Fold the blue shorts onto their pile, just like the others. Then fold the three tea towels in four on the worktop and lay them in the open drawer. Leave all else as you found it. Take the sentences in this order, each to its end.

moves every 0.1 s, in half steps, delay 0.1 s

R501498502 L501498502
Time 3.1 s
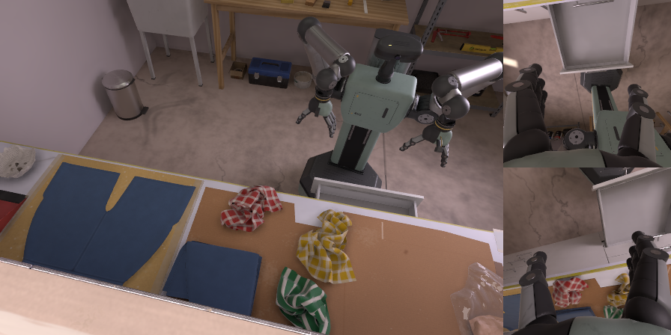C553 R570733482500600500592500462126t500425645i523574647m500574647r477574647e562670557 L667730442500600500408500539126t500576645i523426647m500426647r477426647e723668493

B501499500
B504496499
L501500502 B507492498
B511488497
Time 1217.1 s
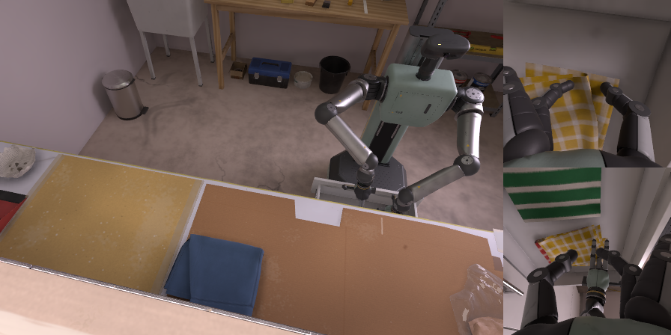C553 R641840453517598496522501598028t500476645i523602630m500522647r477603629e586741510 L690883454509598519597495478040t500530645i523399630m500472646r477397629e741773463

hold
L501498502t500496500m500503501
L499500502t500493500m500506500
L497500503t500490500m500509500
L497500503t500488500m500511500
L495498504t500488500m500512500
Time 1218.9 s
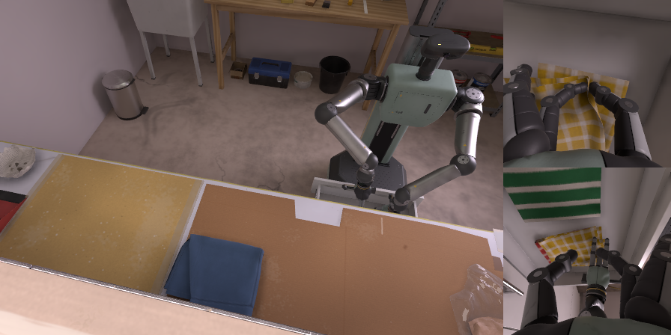C553 R641840453517598496522501598028t500476645i523602630m500522647r477603629e586741510 L686884455509598519598495478000t500510643i523417643m500494643r477409639e738774464

Li500503501m500516492
Lt500488495m500515493r500505503
Li500502500r500506504
L502500501t500489496m500514494
Lt500490496m500512495r500505503
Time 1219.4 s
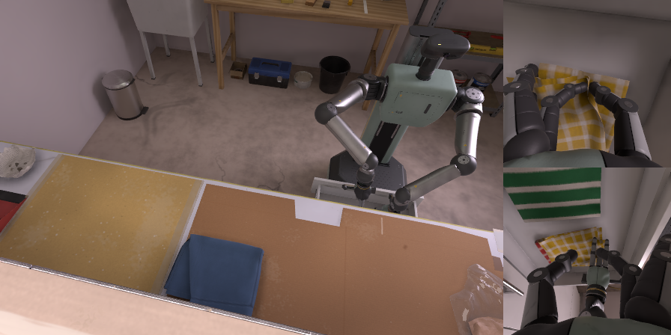C553 R641840453517598496522501598028t500476645i523602630m500522647r477603629e586741510 L686883455509598519598496478000t500511643i523422645m500493644r477411640e738774464

L502498501t500491496m500511495r500503501
L502498501500500500500t500492497m500510496r500502501
L504496501501500502500t500493497m500508497r500504502
L504494501501500504500t500494498m500507498r500506503
L502492501502500506500t500495498m500505498
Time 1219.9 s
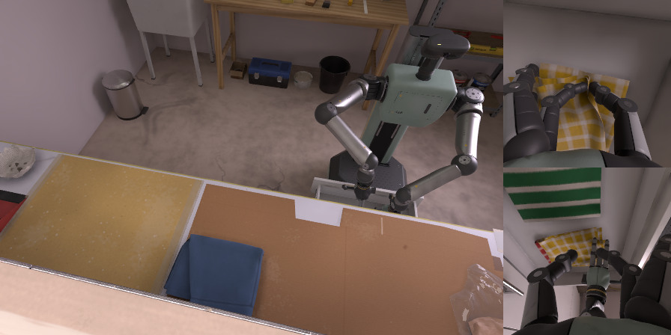C553 R641840453517598496522501598028t500476645i523602630m500522647r477603629e586741510 L686883455508598519598497478000t500511644i523422645m500493644r477412640e740774463

L502490501502500508500r500505503
L502490501501500510500t500496498i500499500m500503499r500504502
L504492499501500510500t500497499i500496499m500502500r500501500
L506492500502502508500i500494498m500501500r500498498
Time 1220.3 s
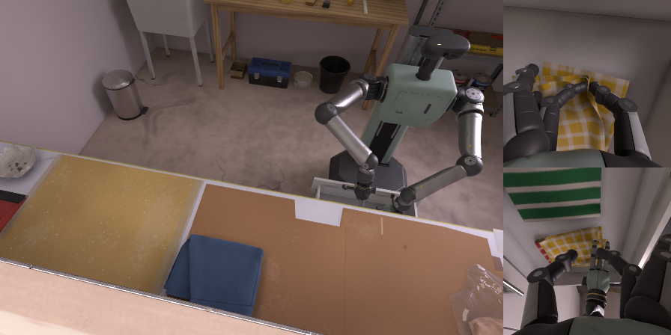C553 R641840453517598496522501598028t500476645i523602630m500522647r477603629e586741510 L686881455502598520598502478000t500511644i523422645m500493644r477419644e745773462

L506490500502504508500t500498499i500494497r500494497
L512490499502504508500t500498500i500494496m500501500r500493496
L514492498502504506500t500499500i500493496m500499501r500493496
L516494497502506506500i500492495r500493496
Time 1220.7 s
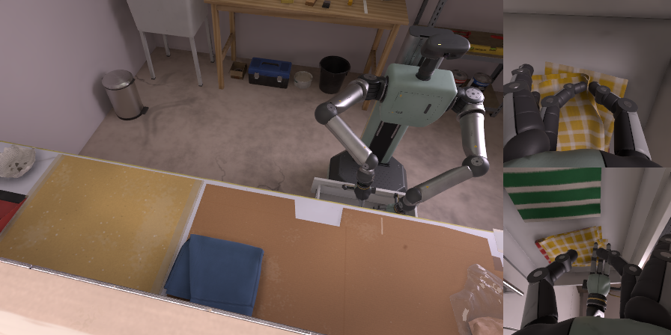C553 R641840453517598496522501598028t500476645i523602630m500522647r477603629e586741510 L688880455497597522597509476001t500511644i523415642m500492645r477415641e751772460

L516496499502506506500i500492495r500493495
L518498497501506504500i500493495r500493496
L518498497501508504500i500494496r500494496
L520498496501510502500i500496497m500499500r500496497
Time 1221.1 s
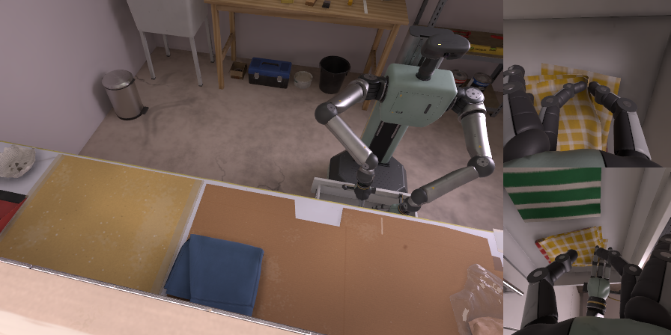C553 R641840453517598496522501598028t500476645i523602630m500522647r477603629e586741510 L691879454494597523595513471002t500510644i523405635m500491646r477404635e756771460

L522498496501510502500i500497498r500496497
L520500496500508500500i500498498
L520500496500508500500i500498498
L517500495500508500500i500498498r500496497
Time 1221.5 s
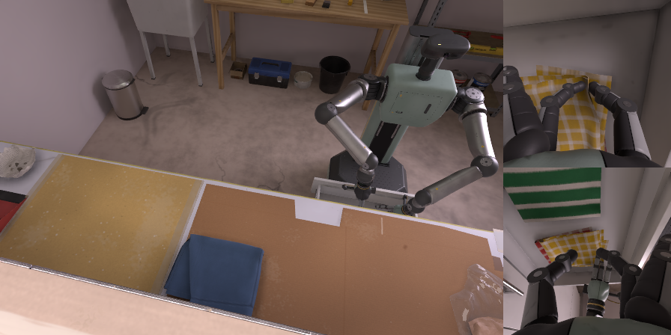C553 R641840453517598496522501598028t500476645i523602630m500522647r477603629e586741510 L695879453495597524593514465003t500510644i523401632m500490646r477403634e758771459

L513502496500506500500
L510504499500504500500t500500501
L508502500
L504500501e496494499
